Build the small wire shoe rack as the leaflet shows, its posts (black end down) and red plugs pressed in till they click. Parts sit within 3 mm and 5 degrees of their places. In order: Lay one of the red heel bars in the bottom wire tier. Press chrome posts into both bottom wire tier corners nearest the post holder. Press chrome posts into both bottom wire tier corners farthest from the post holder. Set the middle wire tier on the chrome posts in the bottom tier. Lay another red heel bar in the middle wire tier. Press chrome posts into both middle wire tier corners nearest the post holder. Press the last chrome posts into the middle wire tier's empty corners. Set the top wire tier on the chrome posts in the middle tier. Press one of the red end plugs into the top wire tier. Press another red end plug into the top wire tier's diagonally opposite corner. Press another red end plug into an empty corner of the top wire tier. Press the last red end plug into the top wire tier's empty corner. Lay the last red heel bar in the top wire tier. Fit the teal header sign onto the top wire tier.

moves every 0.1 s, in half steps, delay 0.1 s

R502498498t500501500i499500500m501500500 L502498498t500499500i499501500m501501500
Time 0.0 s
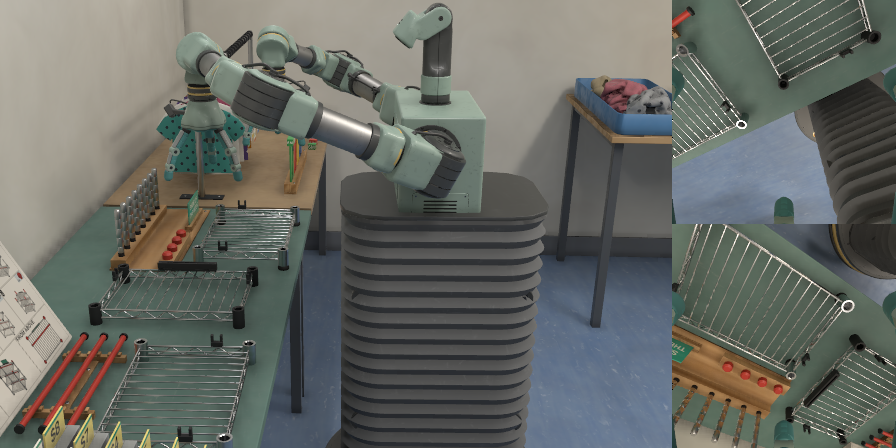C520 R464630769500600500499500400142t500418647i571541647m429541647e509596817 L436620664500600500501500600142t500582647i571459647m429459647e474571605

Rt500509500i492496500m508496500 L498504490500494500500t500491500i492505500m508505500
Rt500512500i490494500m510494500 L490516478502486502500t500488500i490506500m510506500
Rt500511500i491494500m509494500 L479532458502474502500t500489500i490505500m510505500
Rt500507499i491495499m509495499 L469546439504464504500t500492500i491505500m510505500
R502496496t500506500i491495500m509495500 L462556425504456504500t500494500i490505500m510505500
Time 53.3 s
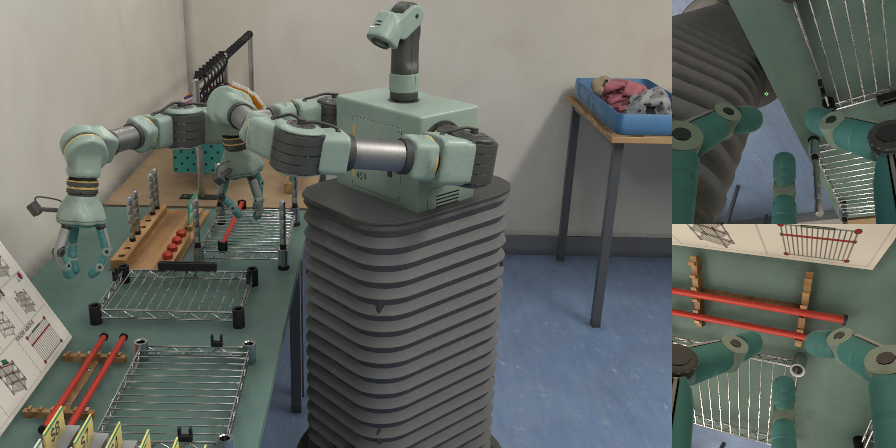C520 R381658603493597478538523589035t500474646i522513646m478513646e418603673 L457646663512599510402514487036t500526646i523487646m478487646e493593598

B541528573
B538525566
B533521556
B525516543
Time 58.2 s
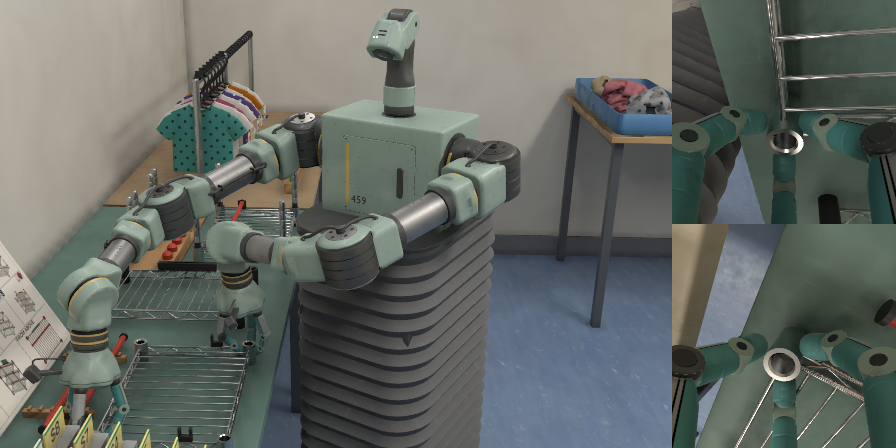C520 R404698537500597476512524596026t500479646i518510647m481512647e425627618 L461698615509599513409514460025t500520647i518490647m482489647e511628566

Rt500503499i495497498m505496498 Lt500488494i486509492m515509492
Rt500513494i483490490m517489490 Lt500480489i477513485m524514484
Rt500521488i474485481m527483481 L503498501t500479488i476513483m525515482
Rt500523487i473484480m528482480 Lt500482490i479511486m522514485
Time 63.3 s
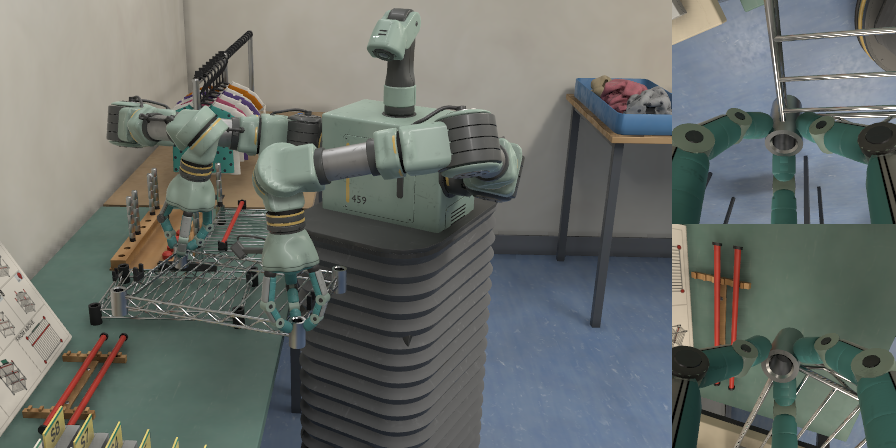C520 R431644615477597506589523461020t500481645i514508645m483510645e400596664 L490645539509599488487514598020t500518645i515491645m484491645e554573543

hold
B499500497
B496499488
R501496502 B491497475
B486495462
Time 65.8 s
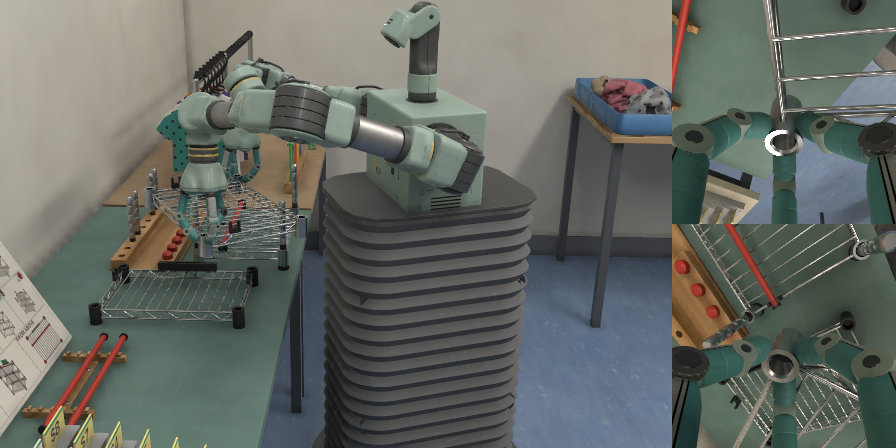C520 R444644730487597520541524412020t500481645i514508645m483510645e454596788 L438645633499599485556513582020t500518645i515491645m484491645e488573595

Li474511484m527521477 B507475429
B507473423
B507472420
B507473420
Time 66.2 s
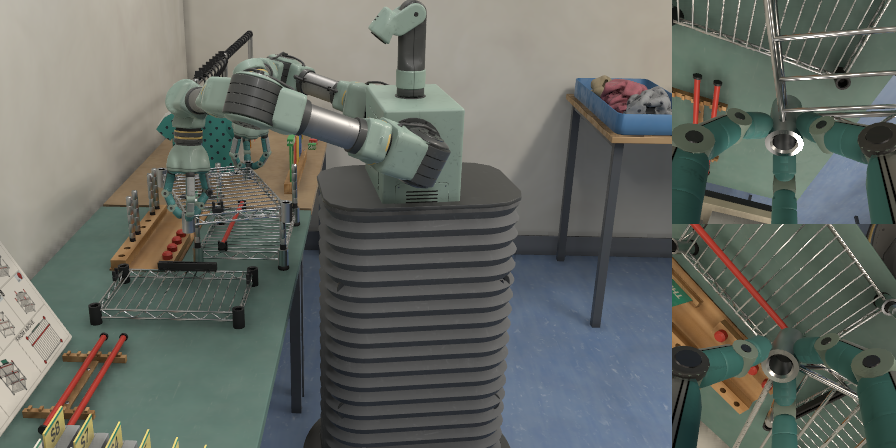C520 R449644761492597522523523405020t500481645i514508645m483510645e470596816 L424645668496599485571513569020t500518645i515491645m484491645e466573619

Rt499525485i478485485 B507473421
B507474425
B507476432
B506480441
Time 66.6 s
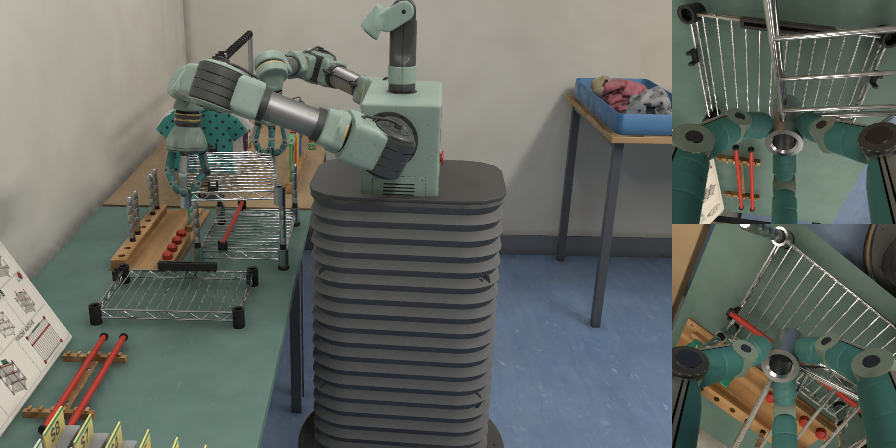C520 R463644797497597523499523403020t500481645i514508645m483510645e499596847 L416645713492599487586514550020t500518645i515491645m484491645e443573658

B505484452
B503488464
B502492478
B501497491
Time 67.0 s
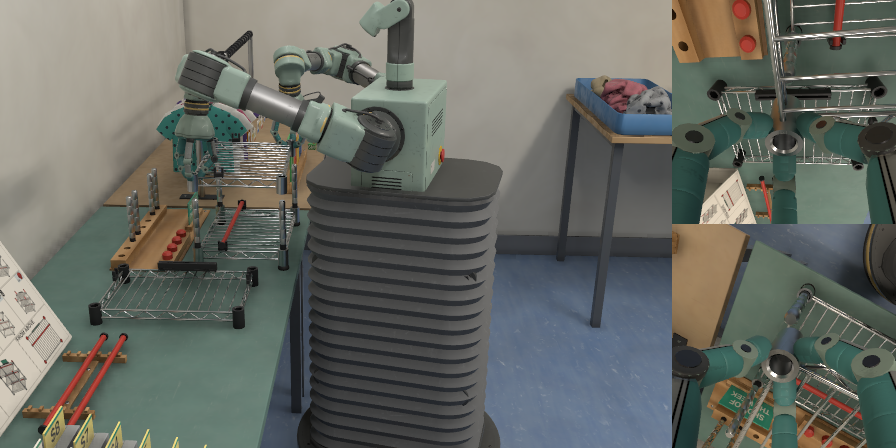C520 R474644813500597523486523404020t500481645i514508645m483510645e514596857 L416645736490599488591514538020t500518645i515491645m484491645e437573676

hold
hold
hold
hold
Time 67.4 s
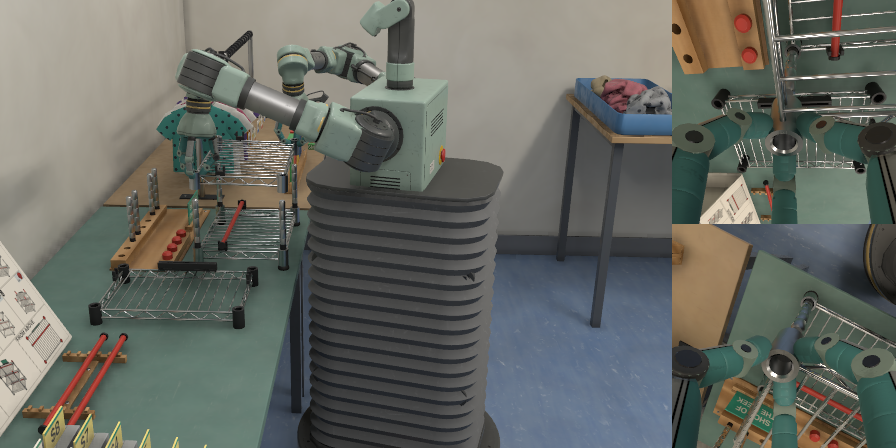C520 R474644814500597524486523404020t500481645i514508645m483510645e514596857 L416645736490599488592513538020t500518645i515491645m484491645e437573676

hold
hold
hold
hold
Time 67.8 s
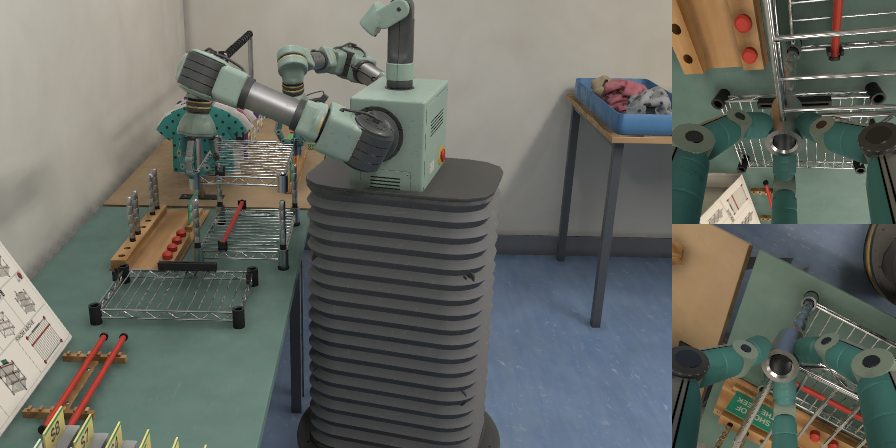C520 R474644814500597523486523404020t500481645i514508645m483510645e514596857 L416645737490599488592514538020t500518645i515491645m484491645e437573676

R501506496500500500500 L501506496
R500516494t499525485i479486486m525477480 L501514496
R500524494 L498522494i475511485m527522476
R500524494 L498524494
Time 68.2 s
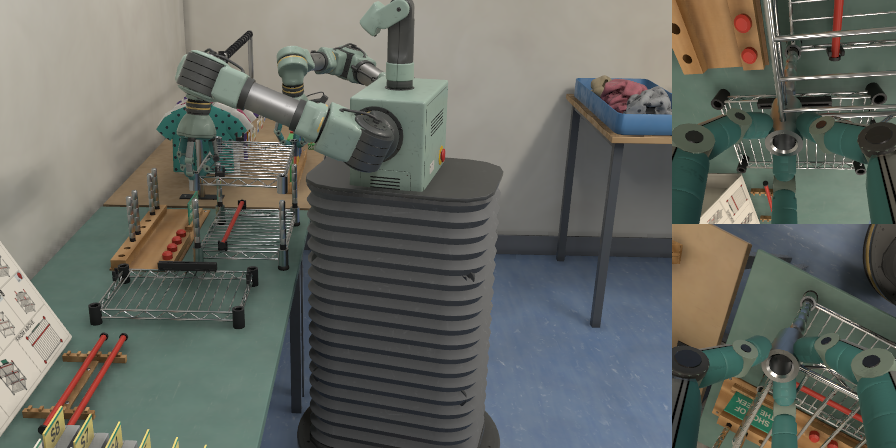C520 R474646814500597523486523404020t500481645i514508645m483510645e514598857 L416646737490599488592514538020t500518645i515491645m484491645e436574676

R500524494 L498524494
R501522496 L501522496
R501520498 L501520498
R501518498 L501518498
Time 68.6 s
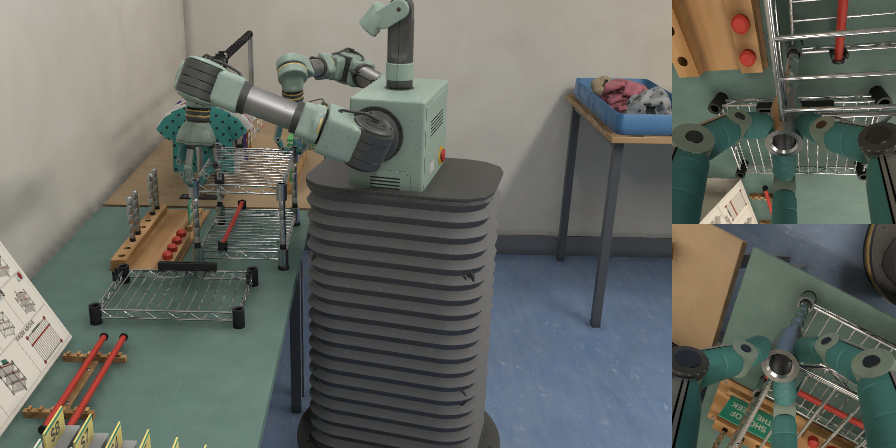C520 R474650813500597523486523404020t500481645i514508645m483510645e513600857 L416650736490599488592514538020t500518645i515491645m484491645e435576676

R501512498 L501512498
L503506497
hold
hold
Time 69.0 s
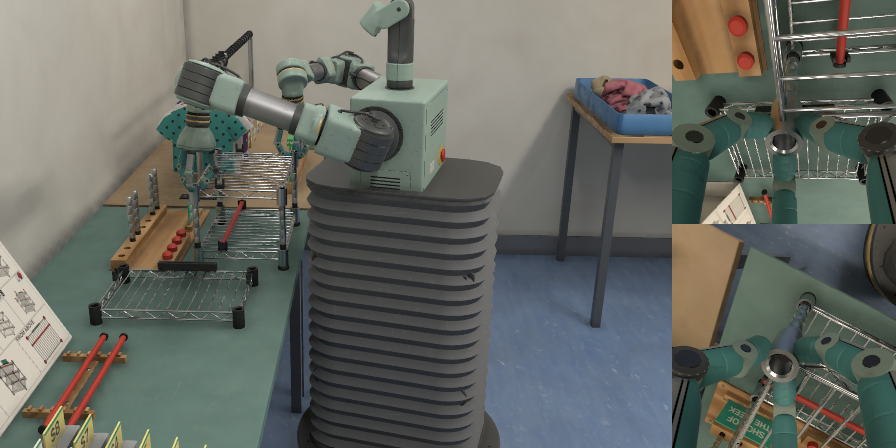C520 R474653813500597523486523404020t500481645i514508645m483510645e513602857 L416653736490599488592514538020t500518645i515491645m484491645e435578676

L501496498
hold
R501500498 L501498498
R501506498 L501506498
R501512498 L501510498
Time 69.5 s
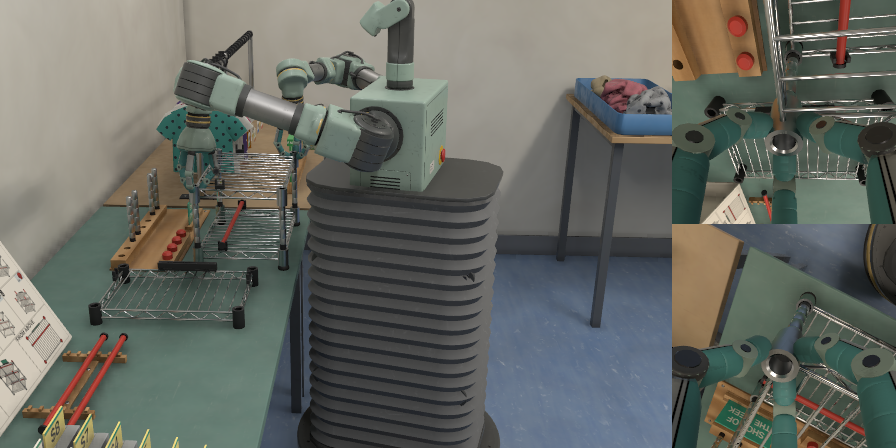C520 R474654813500597523486523404020t500481645i514508645m483510645e513602857 L416654736490599488592514538020t500518645i515491645m484491645e435578676

R501512498 L501512498
R501510498 L501508498
L501504498
R501502498t500513494i489493495m514488492 L501502498500500500500t500488495i487505494m515512490
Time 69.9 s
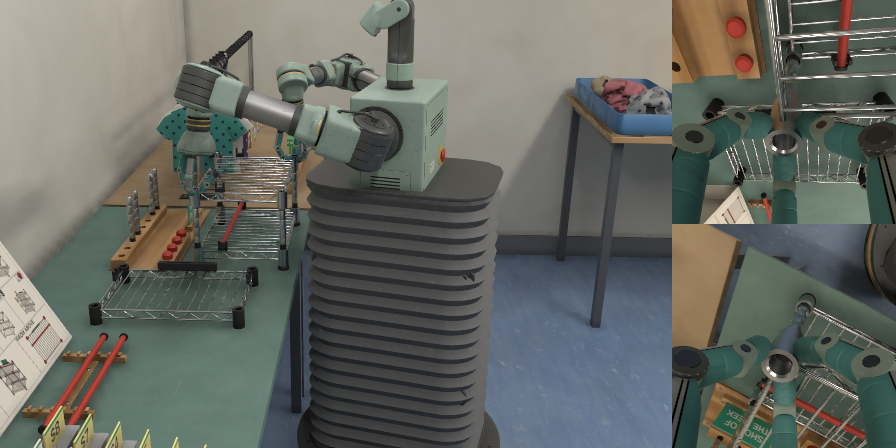C520 R474656813500597523486523404020t500481645i514508645m483510645e513603857 L416656737490599488592514538020t500518645i515491645m484491645e434580676

R501498498t500501500i500500501m501500500 Lt500501500i499500500m501500500
R501496498t500499500i501501500m499501500 L501496498t500501500i501499500m499500500
Rt500498500i502501500m498501500 Lt500502500i502499500m498499500
R501496498t500497499i503501499m498501499 Lt500503500i503498500m497499500
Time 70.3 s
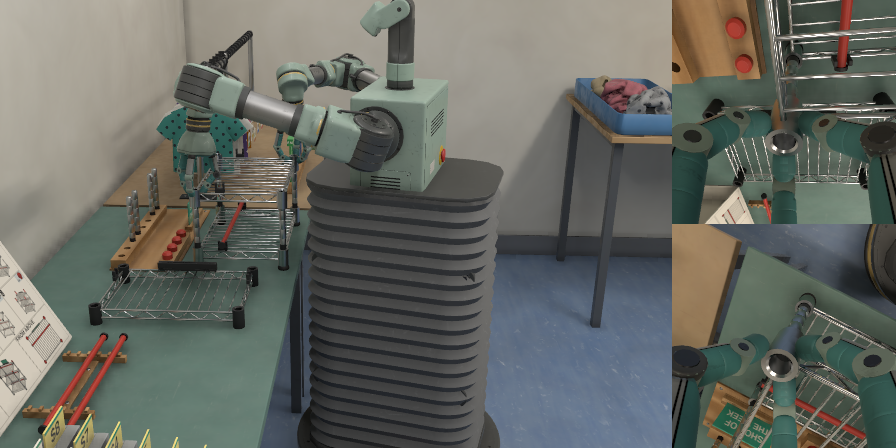C520 R474656813500597523486523404025t500478646i516509646m481511646e513604857 L416656737490599488592513538025t500521646i517490646m482489646e434580676

hold
Rm498501500
Rt500499500i503502500 L503496497t500501499
Rt500499501i503502501
hold
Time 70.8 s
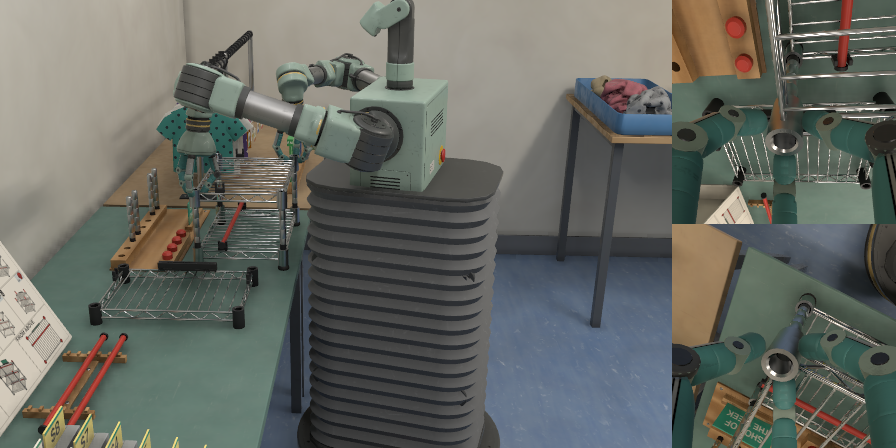C520 R474656813500597523486523404030t500476645i519511645m480512645e513603857 L416656736490599488592514538030t500523645i520489646m479489646e434580676

hold
hold
R501498498
R499500498
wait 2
Rm499501501
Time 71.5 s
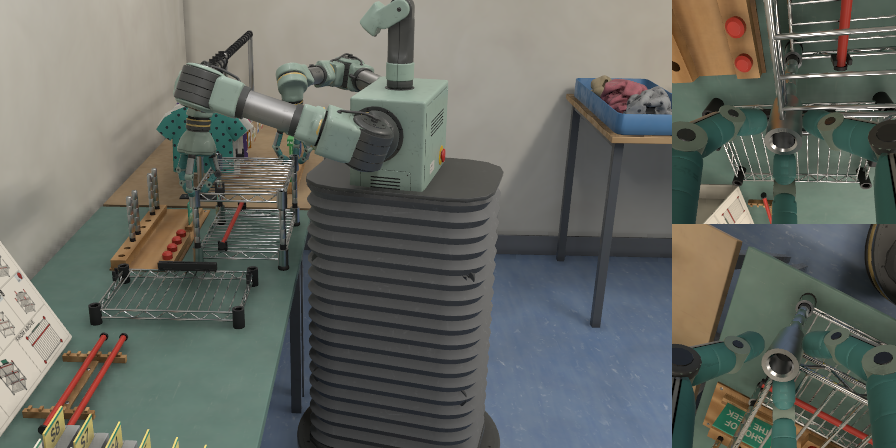C520 R474656813500597523486523404032t500475646i521512646m479512646e513604857 L416656736490599488592514538030t500524645i520489646m479489646e434580676

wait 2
R501478498 L501478498
R501460498m499502501 L500460494t500499502i500500501m501500501
R501452498 L499448482501492502500t500496499i493504497m508504497
R503456497i501501500m499500500 L496454462501482502500t500500501i500500501m501500500
R503464497t500499500 L493478438502468499500t500501501
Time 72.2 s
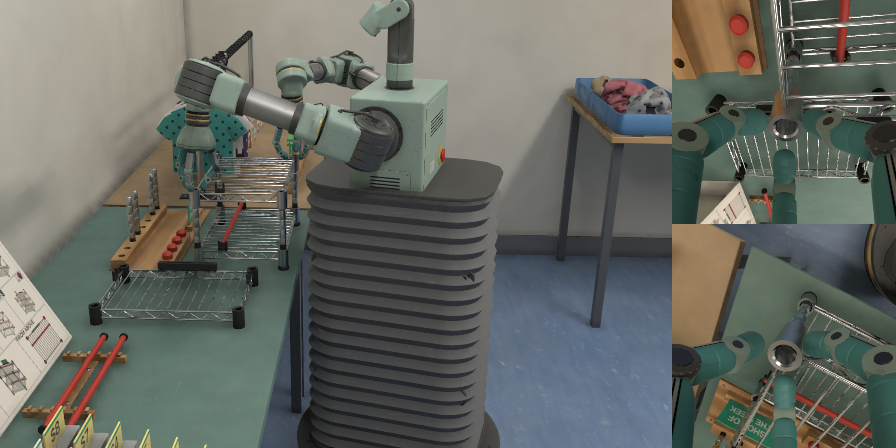C520 R474651814500597523486523404033t500475646i521512646m479513647e513600857 L415650735490599488591514540024t500522645i517490645m483490645e435576674

R501464496500498500500 L488502418504458499500
R499462496498494501500 L487520406504452499500m498499501
R501460496496490499500 L484526403504450499500
R502458499496488499500 L486526402502450499500
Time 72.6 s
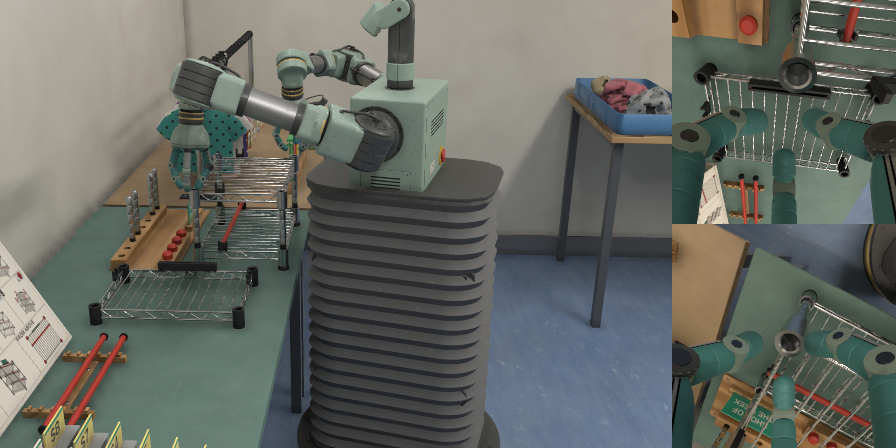C520 R474645813500597523487522403035t500474646i522512646m478513647e514596857 L413650723493599488579513559029t500523647i519489647m481489646e435577662

R504458499496488499500 L486526404502450499500
R502458499496488499500 L486528404502450501500
R502458499495486497500 L486528404502450501500
R502458499495486497500 L486528402502450501500
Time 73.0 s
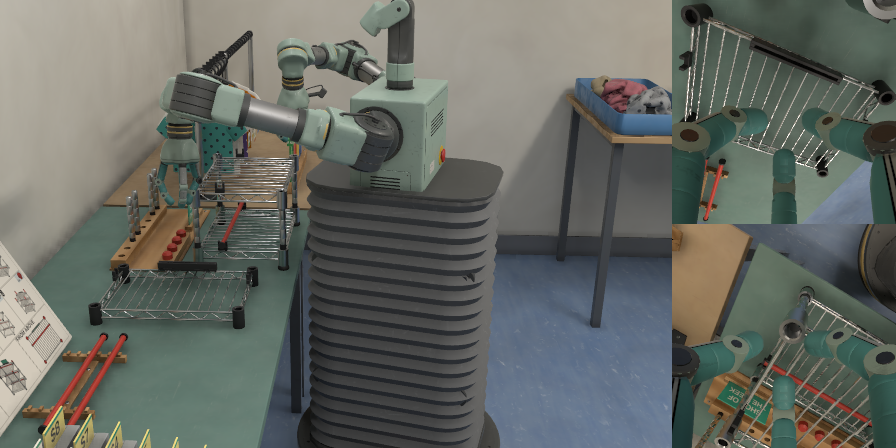C520 R474640813499598520493520402035t500474646i522512646m478513647e515593857 L411654709497599488562512577030t500523647i519489647m480489647e436580652

R502458499495486497500 L486526402502450499500
R502458499496486499500 L486526404504450499500
R502458499496486499500 L486526404504450499500
R502458499496486499500 L486528404502450501500
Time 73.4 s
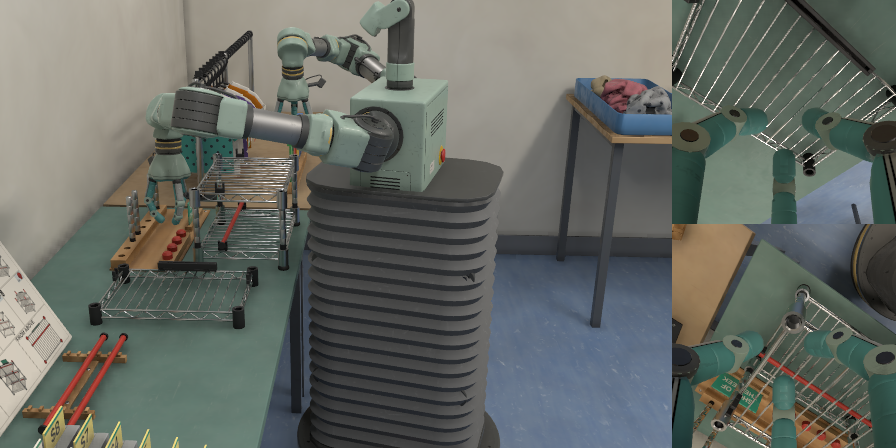C520 R474632813499599517503517402035t500474646i522512646m478513647e517589857 L408660692501599489535510593030t500523647i519489647m480489647e440586635

R502458499496486499500 L486528404502450501500
R502458499496486499500 L486528404502450501500
R502458499496486499500 L486526404502450501500
R504458499495486497500 L486526404502450501500
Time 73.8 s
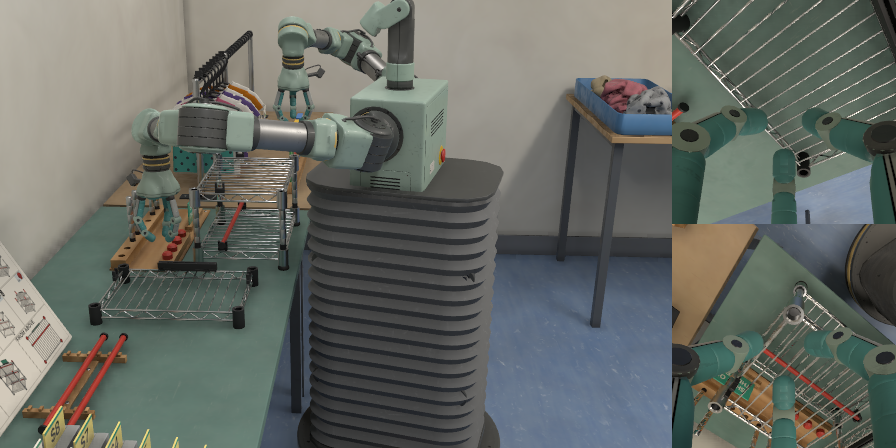C520 R474626813498599514510515402035t500474646i522512646m478513647e519585857 L406665676503600492507508599030t500523647i519489647m480489647e445591624

R502458499495486497500 L486526404502450501500
R502458501493488498500 L486526404502450501500
R502458501494488500500 L487526406502450501500
R502458501494488500500 L487526406501450502500
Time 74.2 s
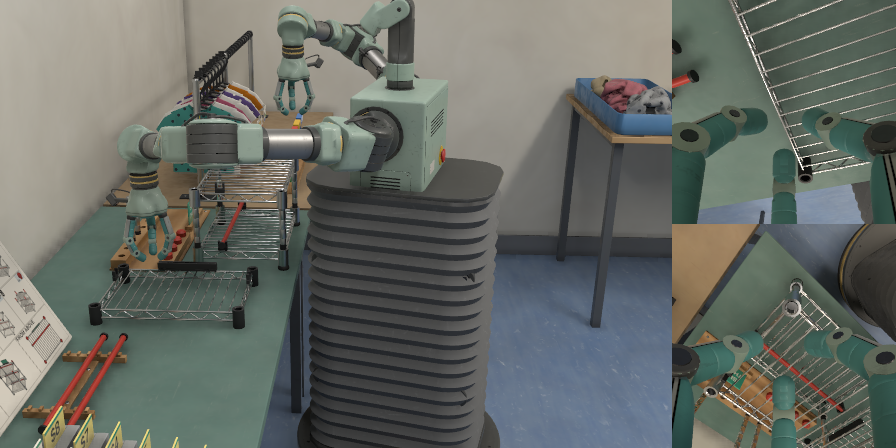C520 R474619813499599511518511402035t500474646i522512646m478513647e520581856 L403669661504600494479506597030t500523647i519489647m480489647e451596615

R502458499496486499500 L487526406501450502500
R502460499496486499500 L487526406499450504500
R502460499496486499500 L486526404499450504500
R504458501496486499500 L488526404499450504500
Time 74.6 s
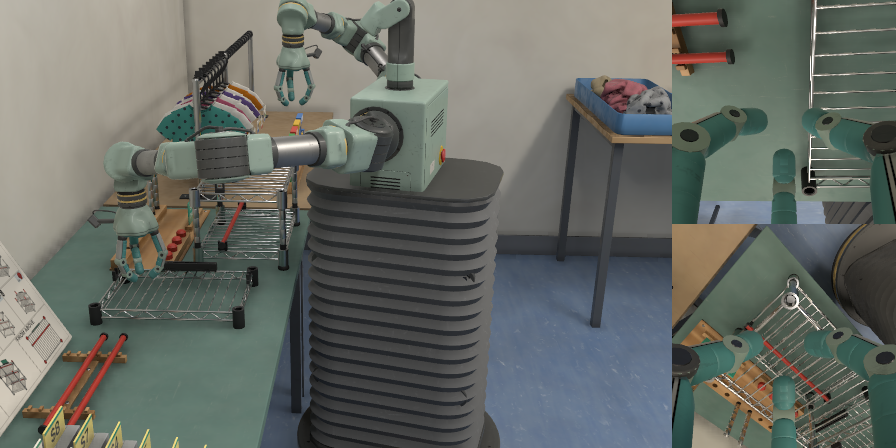C520 R474613813498600508525508404035t500474646i522512646m478513647e521577855 L401674645505600496452505587030t500523647i519489647m480489647e456600608

R502458501496486499500 L489526406501450504500
R502458501496486499500 L489526406501450504500
R502460501495486497500 L487526406501450504500
R502460501495486497500 L487526406499450504500
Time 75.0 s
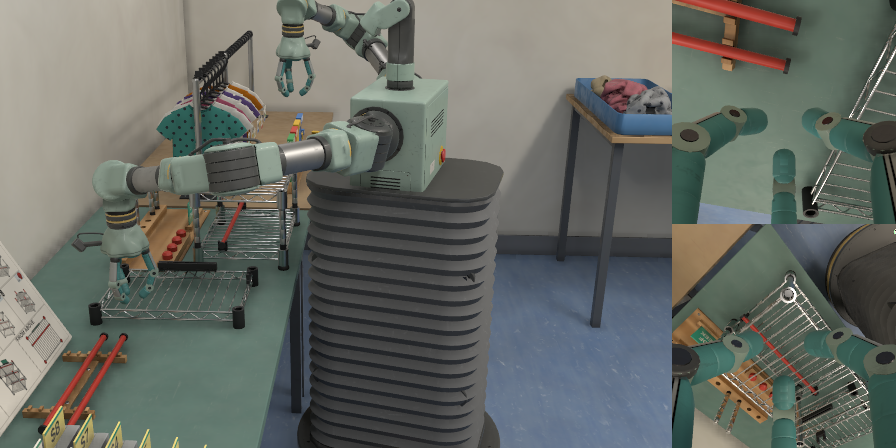C520 R474606813498600505533506406035t500474646i522512646m478513647e523573854 L398679630504600498429504570030t500523647i519489647m480489647e460604604

R502462501496488499500 L487526406499450504500
R502464501496488499500 L487526406499450504500
R504468501496490499500 L487524406501450504500
R504472501496492499500 L489526406501450504500
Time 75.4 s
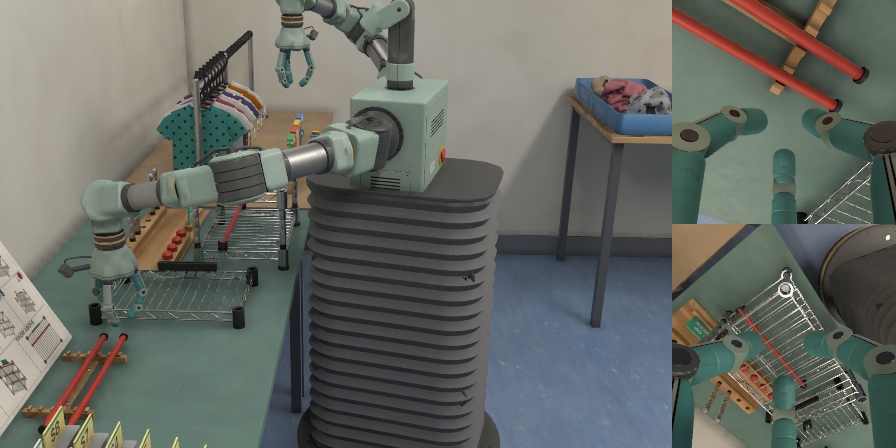C520 R474601813499600503539503408035t500474646i522512646m478513647e524570853 L396683616502600499414503551030t500523647i519489647m480489647e461606602

R502474501496492501500 L489524408501450504500
R503478503498494501500 L488524410499452504500
R503480503498494501500 L489522414499454502500
R503484503 L491518428499462502500
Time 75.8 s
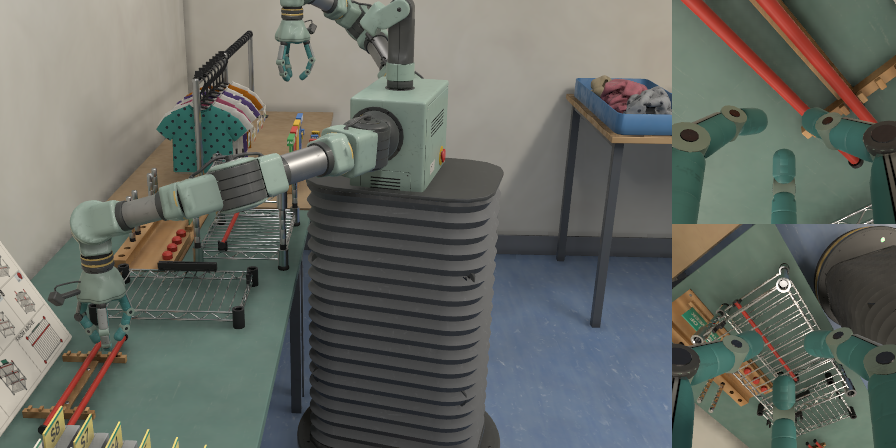C520 R474597813499600501544501410035t500474646i522512646m478513647e525567852 L393689599501600500402501521030t500523647i519489647m480489647e460610603

R502488501498496501500 L493514446499470502500
R502492501 L498506469
hold
L501496498
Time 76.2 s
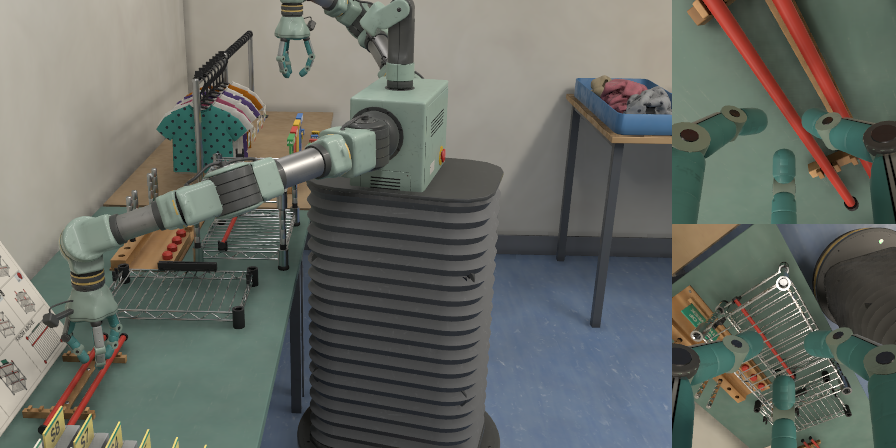C520 R474595813499600500545500411035t500474646i522512646m478513647e525566851 L392691590500600500400500505030t500523647i519489647m480489647e458613605

hold
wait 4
R505500505 L504496505
L504496505500498500500
L504494505
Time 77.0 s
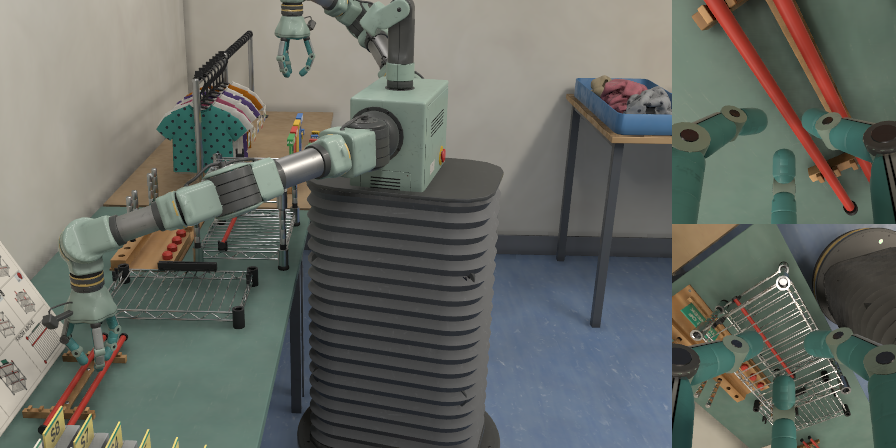C520 R474595813499600500546500411035t500474646i522512646m478513647e525566851 L392691590500600500400500505030t500523647i519489647m480489647e458613605

hold
hold
hold
L506516500
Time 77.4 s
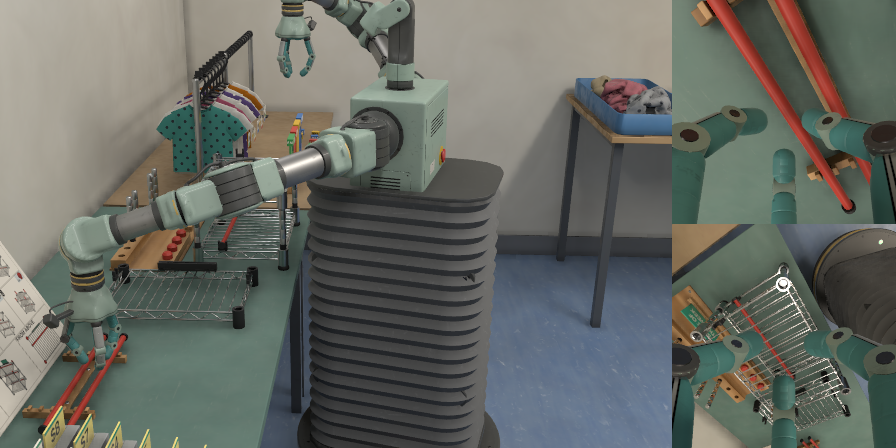C520 R474595813499600500546500411035t500474646i522512646m478513647e525566852 L392691590500600500400500504030t500523647i519489647m480489647e458613605

L509532502
L509544502
L507540502
L504534501
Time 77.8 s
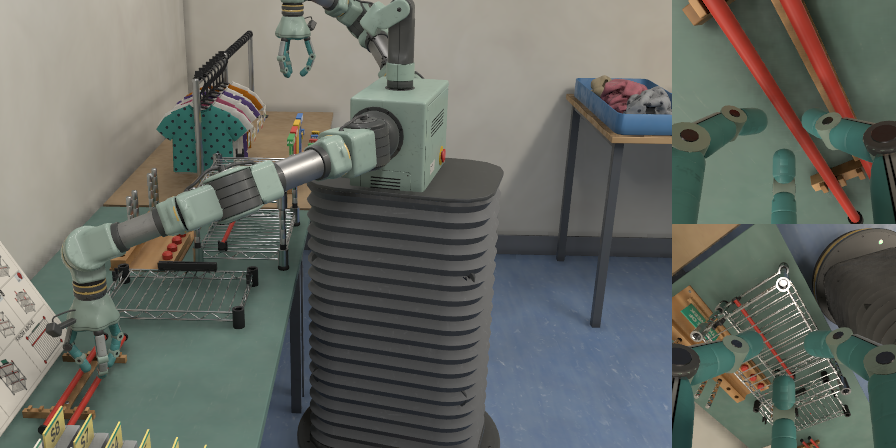C520 R474595813499600500546500411035t500474646i522512646m478513647e525566852 L392696590500600500400500504030t500523647i519489647m480489647e458615606

L502528501
L502518501
L502508501
hold
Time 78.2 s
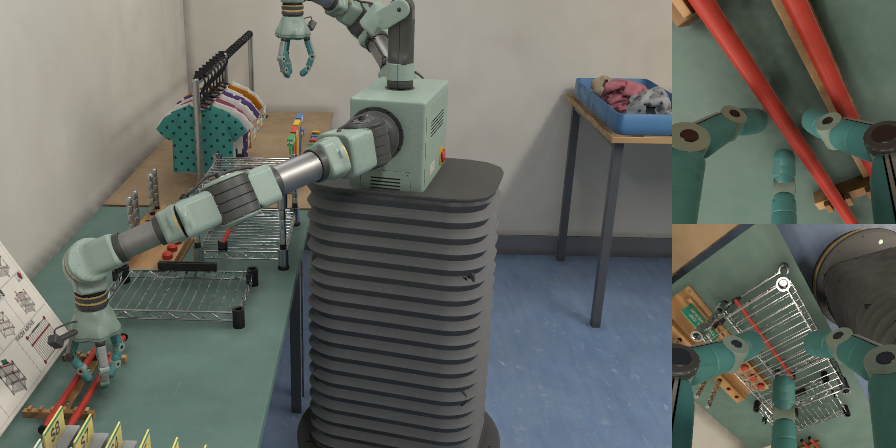C520 R474595813499600500546500411035t500474646i522512646m478513647e525566852 L393701590500600500400500504030t500523647i519489647m480489647e457618607

Lt500495500i496502500m504502500
Lt500489500i495503500m509505500
Lt500494500i495503500m506504500
Lt500494500i495503500m505503500
